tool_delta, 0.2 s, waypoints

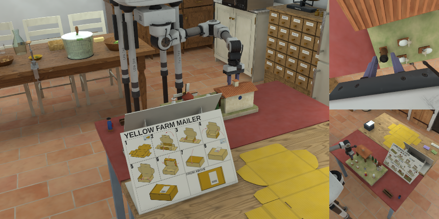R 350 755 1736, -1 100 -1, -93 -1 -37, 37. Base. Camera 847, -2 46 89, 100 5 0

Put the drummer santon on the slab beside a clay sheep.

R501507449500500503505 B500500500
